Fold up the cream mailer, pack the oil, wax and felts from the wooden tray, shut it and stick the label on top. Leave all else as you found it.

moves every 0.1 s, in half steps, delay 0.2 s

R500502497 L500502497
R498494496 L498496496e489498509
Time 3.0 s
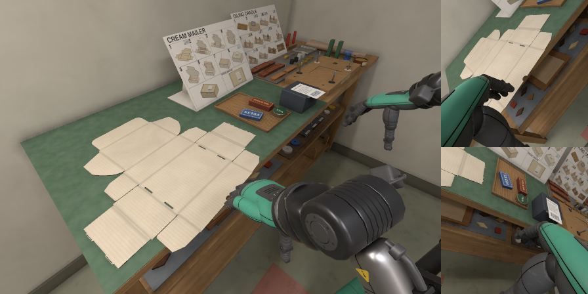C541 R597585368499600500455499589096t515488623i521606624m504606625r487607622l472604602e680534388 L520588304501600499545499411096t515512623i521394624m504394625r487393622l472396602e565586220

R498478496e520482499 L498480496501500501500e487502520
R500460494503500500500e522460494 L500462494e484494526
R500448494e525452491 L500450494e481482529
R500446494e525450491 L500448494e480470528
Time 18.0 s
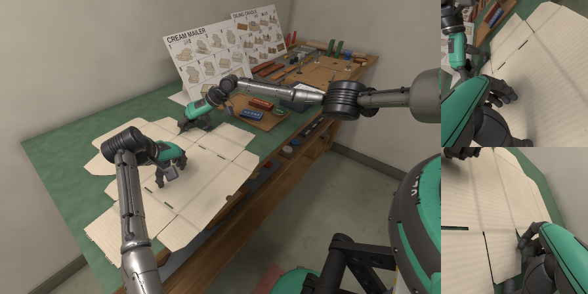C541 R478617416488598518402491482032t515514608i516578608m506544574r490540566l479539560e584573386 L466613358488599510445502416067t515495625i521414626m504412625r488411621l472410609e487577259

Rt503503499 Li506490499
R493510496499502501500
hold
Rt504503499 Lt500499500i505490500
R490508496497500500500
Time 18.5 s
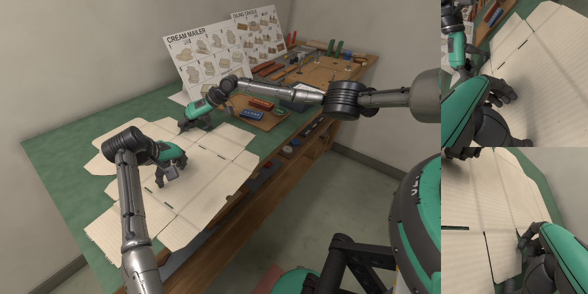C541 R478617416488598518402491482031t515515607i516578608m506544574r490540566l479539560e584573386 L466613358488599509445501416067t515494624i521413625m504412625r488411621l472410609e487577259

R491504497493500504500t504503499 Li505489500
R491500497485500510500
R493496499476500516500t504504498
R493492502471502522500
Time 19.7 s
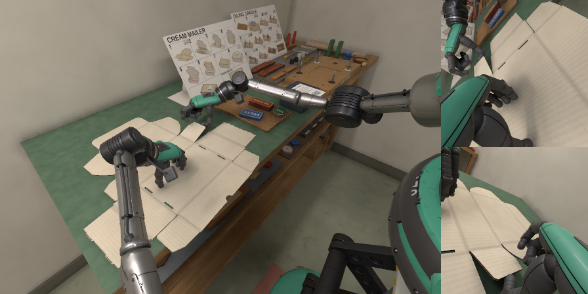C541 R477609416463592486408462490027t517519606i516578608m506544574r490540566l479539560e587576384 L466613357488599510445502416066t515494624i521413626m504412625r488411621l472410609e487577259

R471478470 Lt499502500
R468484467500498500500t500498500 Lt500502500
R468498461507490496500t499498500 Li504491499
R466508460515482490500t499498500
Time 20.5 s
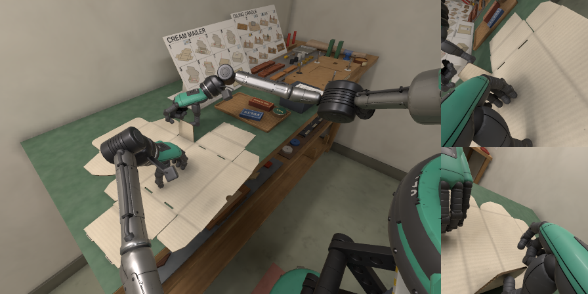C541 R467602402470595490408469477030t517516607i516578608m506544574r490540566l479539560e580572384 L466613357488599510445502416068t515494624i522410625m504412625r488411621l472410609e487577259

R473528461519474485500t500500499
R475534465518476487500 Li503493500
R476538472512486493500
R479540478 Li502497500
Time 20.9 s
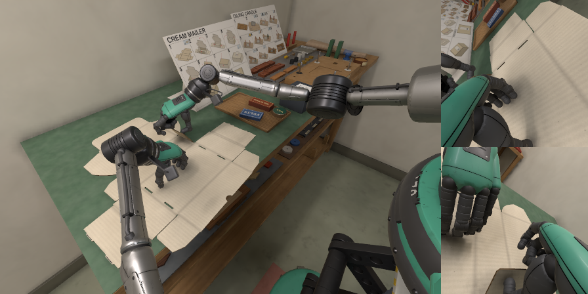C541 R462605393482598499412483456031t516515607i516578608m506544574r490540566l479539560e569566380 L466613358488599509445501416068t515494625i522411625m504412625r488411621l472410609e487577259

R484540488501500499500 Lt500497500i500503501m500502500
R487538491 Lt501491500i500506501m500503500
R490526496 Lt501487500i500507501m500503500
R496512502 Lt502488500
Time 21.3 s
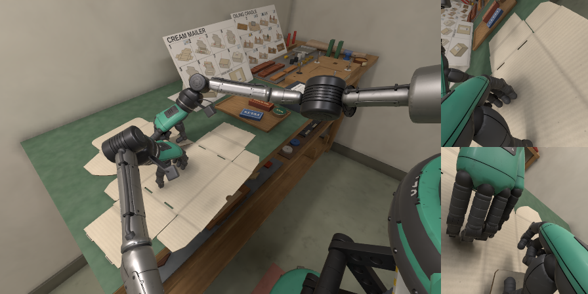C541 R459612388485599504414489450030t516516607i516578608m506544574r490540566l479539560e564565375 L467613358488599509445501416068t514495625i521412625m504412625r488411621l472410609e487577259

R503486517 Lt502490500i501506500
R514464529 Lt502492500i501504500m500499500
R520454538 Lt502495500i501503500
R525460540 Lt502497500i501502501m500498500
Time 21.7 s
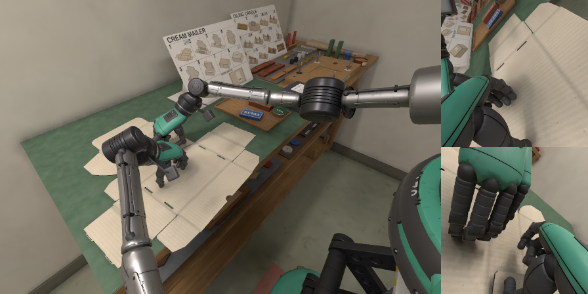C541 R459613388486599504414490450030t516516607i516578608m506544574r490540566l479539560e563565374 L467613358488599509445501417065t514494625i520412625m504415625r488411621l472410609e487577259

R528464543 Lt502499500i501501501
R534466543t499500500 Lt502500500
R540460540t499500500e538488536 Lt501501500i501500501
R538458533t500499500e536488534 Lm500499500
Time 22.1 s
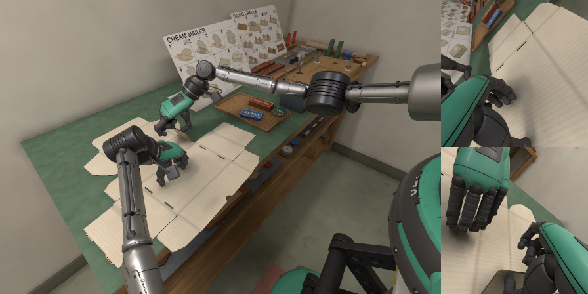C541 R465603395485599504414489450030t516516607i516578608m506544574r490540566l479539560e569564380 L467613358488599509445501417063t514491624i520413625m504413625r488411621l472410609e487577259

R523472522t501500500 L496544496493500502500
Lt502501500
L494544495
Lt502502500
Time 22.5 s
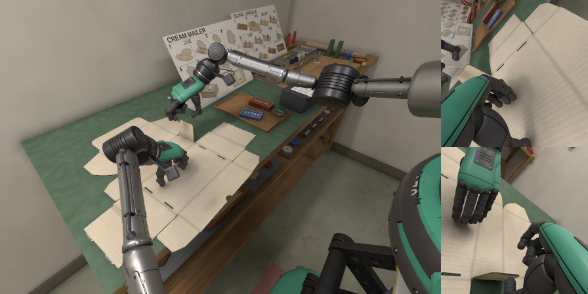C541 R473594401485599504414489450030t516516607i516578608m506544574r490540566l479539560e576563386 L467613358488599510444502417064t513492624i519413625m504412625r488411621l472410609e487577259

R494506503
hold
R493508504 Lt501502501
R492512506 Li502499500
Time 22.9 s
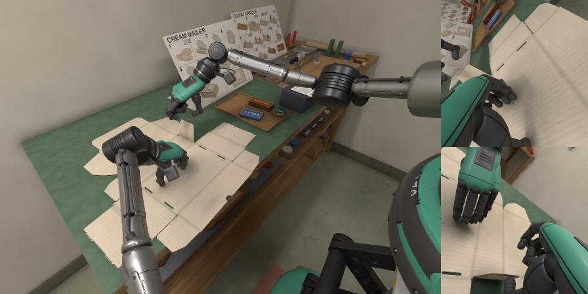C541 R473594401485599504414489450030t516516607i516578608m506544574r490540566l479539560e576562386 L467613358488599510444502417064t514492624i519413625m504412625r488411621l472410609e487577259

R492510506
hold
hold
R494508503
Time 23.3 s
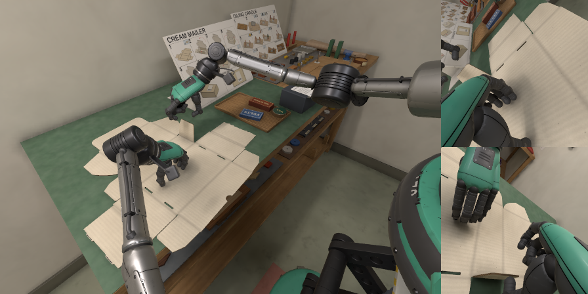C541 R472594402485599504414489450030t516516607i516578608m506544574r490540566l479539560e575562386 L467613358488599509444501417064t514492624i520413625m504412625r488411621l472410609e487577259

hold
R509508484500506503500
R531510455500514508500
R549512436500520511500
R560512422500524514500
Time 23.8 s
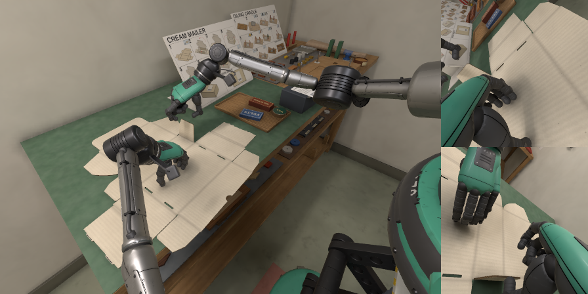C541 R474594399484599505413488452030t516516607i516578608m506544574r490540566l479539560e577563387 L467613358488599509444501417064t514492624i520413624m504412625r488411621l472410609e487577259

R568512407501526517500
R576514396501528520500
R577514391501530520500
R574520394501530520500
